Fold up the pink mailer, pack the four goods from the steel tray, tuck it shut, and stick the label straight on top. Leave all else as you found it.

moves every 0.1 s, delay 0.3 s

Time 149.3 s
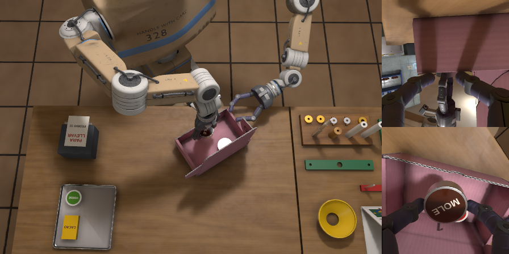C572 R520797346504600495572501570052t500466646i500534647e466711346 L543803362417520449552499415027t500522645i500478646e597756450

R504530501
R500527500
R498522500
R498515500
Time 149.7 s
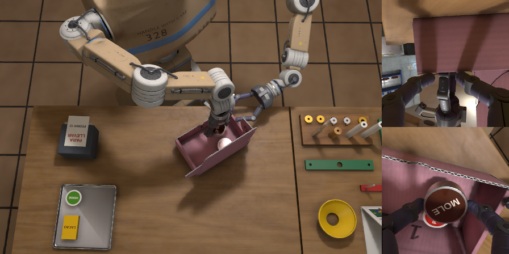C572 R527809349504600495572501570052t500466646i500534647e474720351 L543803362417520449552499415027t500522645i500478646e597756450

R498510500
R499506500
hold
hold
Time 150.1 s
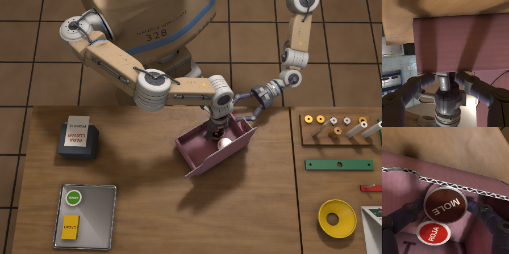C572 R527817349504600495572500570052t500466646i500534647e475725351 L543803362417520449552499415027t500522645i500478646e597755450

hold
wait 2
R496499500
hold
R497499500
